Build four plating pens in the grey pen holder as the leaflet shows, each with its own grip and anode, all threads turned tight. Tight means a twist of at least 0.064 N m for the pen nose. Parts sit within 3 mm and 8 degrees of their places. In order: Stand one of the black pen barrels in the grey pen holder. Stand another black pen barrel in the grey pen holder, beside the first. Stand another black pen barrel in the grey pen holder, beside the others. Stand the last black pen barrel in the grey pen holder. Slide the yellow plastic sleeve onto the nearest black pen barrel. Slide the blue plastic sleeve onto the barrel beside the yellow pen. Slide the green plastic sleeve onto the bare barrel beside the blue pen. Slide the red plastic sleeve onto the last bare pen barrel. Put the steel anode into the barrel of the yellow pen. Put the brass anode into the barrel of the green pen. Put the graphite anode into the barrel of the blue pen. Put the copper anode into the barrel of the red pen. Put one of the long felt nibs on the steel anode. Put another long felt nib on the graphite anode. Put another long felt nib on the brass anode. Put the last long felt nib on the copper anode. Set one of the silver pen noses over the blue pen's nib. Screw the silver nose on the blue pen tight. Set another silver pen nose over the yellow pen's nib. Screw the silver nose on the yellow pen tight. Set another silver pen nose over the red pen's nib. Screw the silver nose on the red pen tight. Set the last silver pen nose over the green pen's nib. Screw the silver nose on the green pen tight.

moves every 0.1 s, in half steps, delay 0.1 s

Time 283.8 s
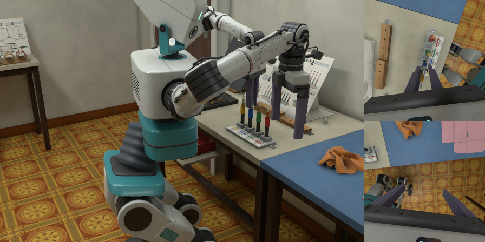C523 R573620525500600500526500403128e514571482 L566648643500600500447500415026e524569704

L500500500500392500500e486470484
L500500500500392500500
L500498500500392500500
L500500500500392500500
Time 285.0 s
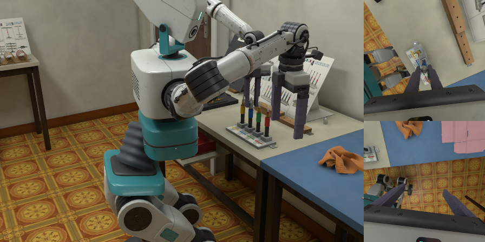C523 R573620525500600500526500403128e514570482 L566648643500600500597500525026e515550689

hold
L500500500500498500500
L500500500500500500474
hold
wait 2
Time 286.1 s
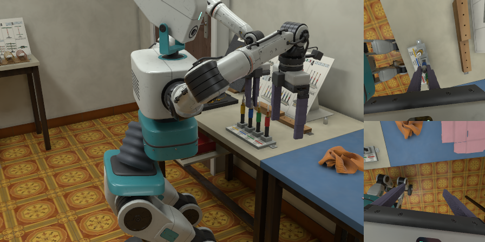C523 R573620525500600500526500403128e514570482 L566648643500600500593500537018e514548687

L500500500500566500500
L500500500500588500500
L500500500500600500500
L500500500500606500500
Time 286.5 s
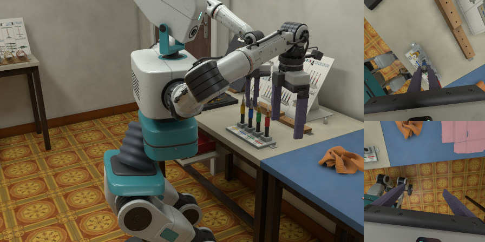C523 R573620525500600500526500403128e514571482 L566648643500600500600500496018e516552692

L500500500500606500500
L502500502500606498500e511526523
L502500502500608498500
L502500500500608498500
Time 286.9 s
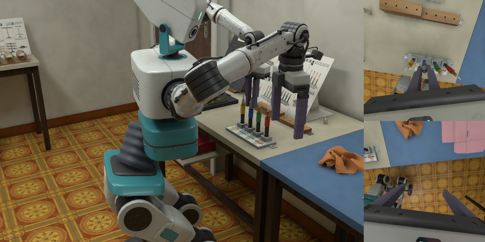C523 R573620525500600500526500403128e514571482 L566648643500600500566500425018e519558698

L500502500500606500500
L500502500500606500500
L500500500500608500500e510526515
L500500500500608500500
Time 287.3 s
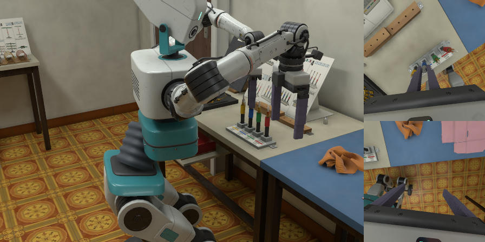C523 R573620525500600500526500403128e514571482 L566648643500600500491500400018e522566703

L502500500500606500500
L502500500500606500500e510524511
L500500500500608498500
L500500500500608498500
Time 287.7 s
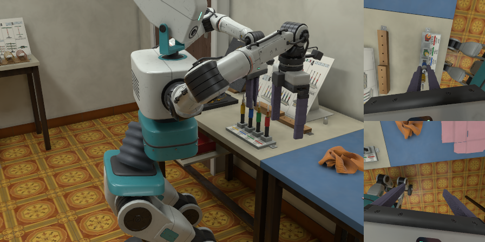C523 R573620525500600500526500403128e514571482 L566648643499600500422499438018e525571705

L502500500500608500500
L502500500500606500500e507518505
L502502500500606498500
L500500500500608498500
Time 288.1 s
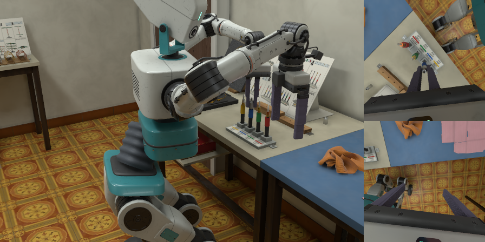C523 R573620525500600500526500403128e514571482 L566648643499600500401499514018e527577707

L500500500500608500500
L502500500500608500500e506518503
L502500500500608498500
L502500500500606498500
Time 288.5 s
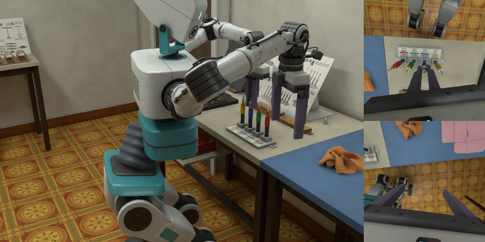C523 R573620525500600500526500403128e514571482 L566648643499600500443500582018e528582708

L500500500500604498500
L500500500500594500500e504512501
L500500500500576500510
L502502500500544498508
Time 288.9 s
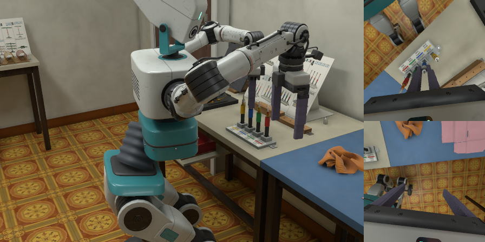C523 R573620525500600500526500403128e514570482 L566648643499600500516500599018e530586709

L502502500500516498500
hold
L500500500
hold
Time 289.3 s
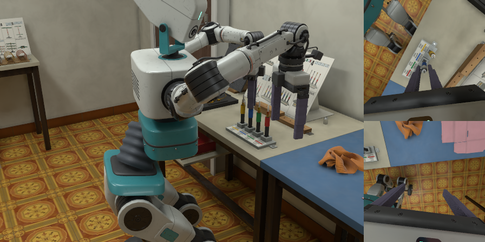C523 R573620525500600500526500403128e514570482 L566648643500600500535500594026e530587709

L500500500500494500500
L500500500500468500500
L500500500500438500500
L500500500500414500500e494480497
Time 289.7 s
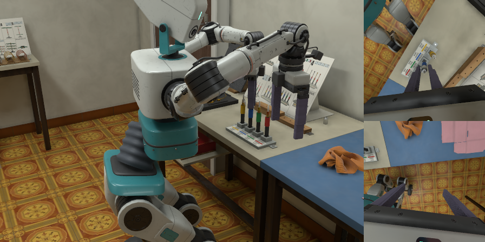C523 R573620525500600500526500403128e514570482 L566648643500600500525500597026e530586709

L500500500500398500500
L500498500500392500500
L500500500500392500500
L500500500500392500500e493478495
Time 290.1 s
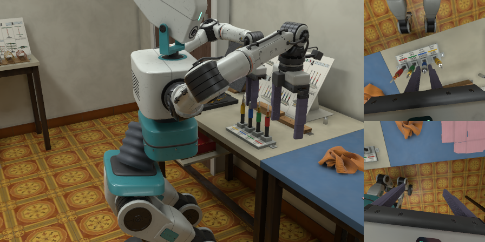C523 R573620525500600500526500403128e514571482 L566648643500600500455500589026e528582709

L500500498500392500500
L500500500500392500500
L498500500498392500500e490476497
L500498500498392498500
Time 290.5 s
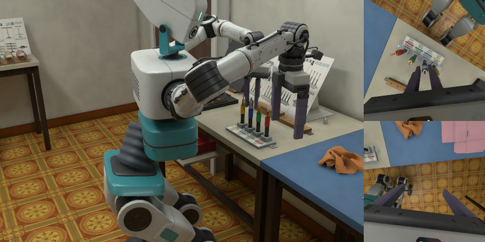C523 R573620525500600500526500403128e514571482 L566648643500600500402500518026e527576707

L500500500500394500500
L500502500500394500500e492474489
L500500500500392500500
L500498500500392500500
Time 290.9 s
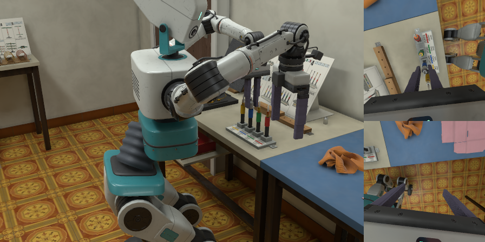C523 R573620525500600500526500403128e514570482 L566648643500600500414500449026e525572706

L500500500500392500500
L500500500500392500500e486470486
L500500500500392500500
L500498500500392498500
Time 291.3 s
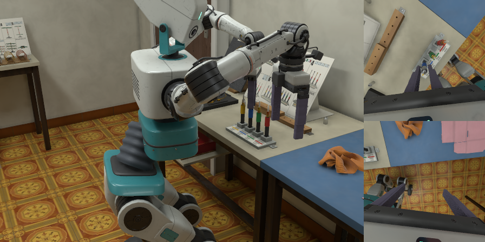C523 R573620525500600500526500403128e514571482 L566648643500600500478500402026e523567703

L500500500500392500500
L500500500500392500500e487468478
L500500500500392500500
L498500500500394500500
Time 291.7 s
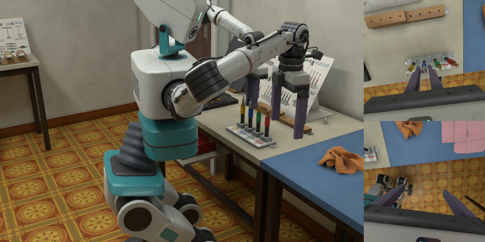C523 R573620525500600500526500403128e514571482 L566648643500600500557500418026e520560699

L500500500500394500500
L502500500500392500500e483466464
L500500500500394500500
L500498500500406500500
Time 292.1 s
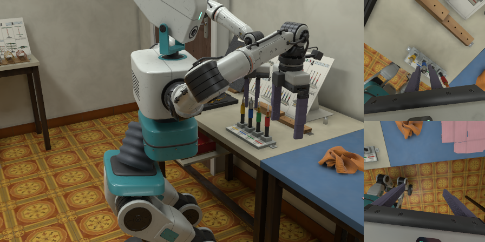C523 R573620525500600500526500403128e514571482 L566648643500600500599500485026e517553693

L500498500500424500500
L500500500500456500500
hold
hold
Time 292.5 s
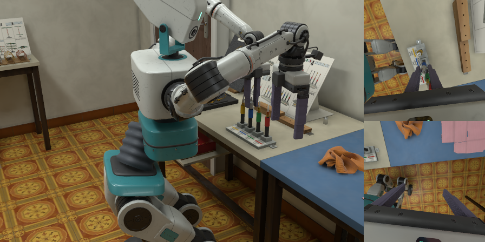C523 R573620525500600500526500403128e514571482 L566648643500600500592500539026e514549687

L500500500500500500474
hold
hold
hold
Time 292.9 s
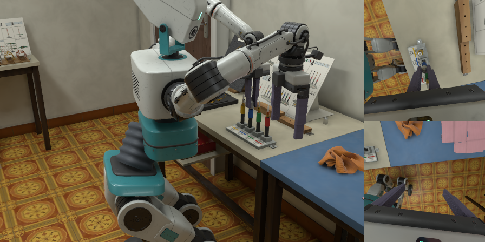C523 R573620525500600500526500403128e514571482 L566648643500600500592500540018e514549687

hold
hold
L500500500500530500500
L500500500500564500500
L500500500500584500500
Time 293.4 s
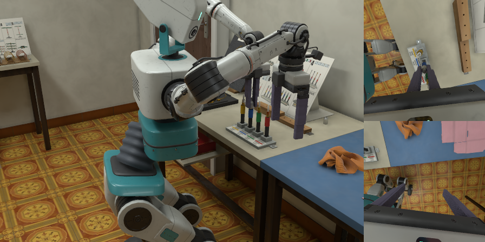C523 R573620525500600500526500403128e514571482 L566648643500600500597500525018e515551690

L500500500500596500500
L500500500500600500500
L502500500500602500500
L502500500500602500500
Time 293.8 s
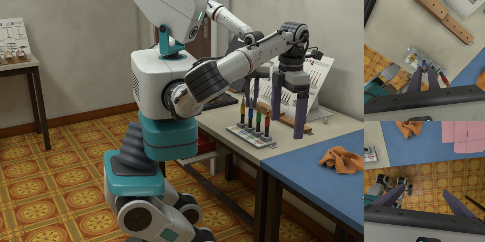C523 R573620525500600500526500403128e514571482 L566648643500600500593500464018e518555695

L500500500500602498500
L500500500500602498500e509524521
L502500500500602498500
L502500500500602500500
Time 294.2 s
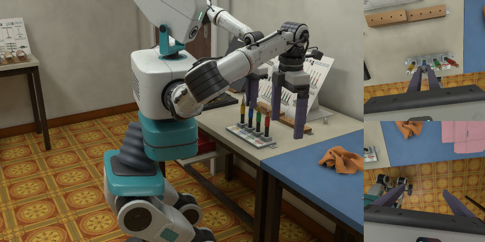C523 R573620525500600500526500403128e514571482 L566648643500600500541500409018e521562700

L502500500500602500500
L500500500500602500500e508522515
L500500500500602500500
L500502500500602500500
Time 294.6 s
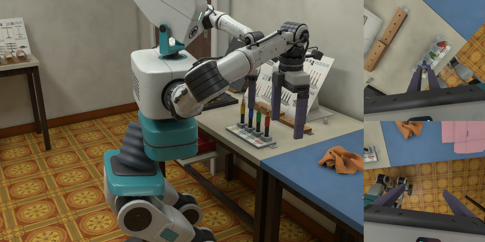C523 R573620525500600500526500403128e514571482 L566648643500600500465500406018e524568704

L500502500500602500500
L500500500500602500500e505520509
L500500502500602500500
L500500502500602500500
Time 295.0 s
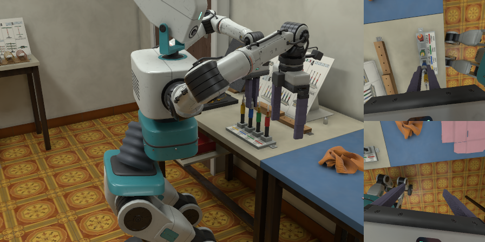C523 R573620525500600500526500403128e514571482 L566648643500600500410500457018e526573706

L502500500500602500500
L502500500500602500500e507518505
L500500500500602498500
L500500500500602498500
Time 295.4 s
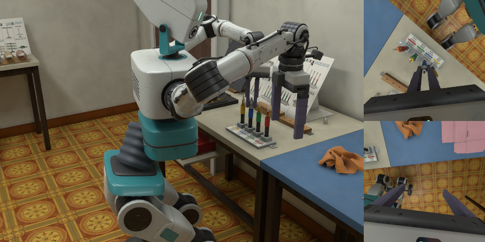C523 R573620525500600500526500403128e514571482 L566648643499600500405499532018e527579708

L502500500500602500500
L502500500500604500500e504512501
L500500500500604498500
L500500500500602498500
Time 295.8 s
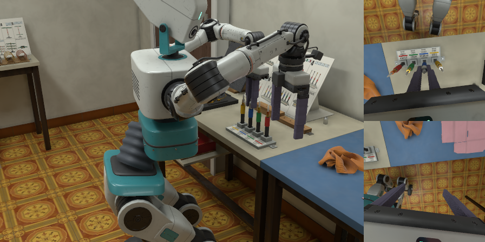C523 R573620525500600500526500403128e514571482 L566648644499600500456500590018e529583709

L502502500500600498500
L502502500500590500500
L500500500500572500500
L500500500502542498500
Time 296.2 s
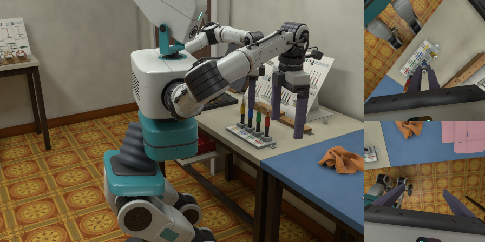C523 R573620525500600500526500403128e514571482 L566648643500600500527500596018e530587709

hold
L500500500500502500500
hold
hold
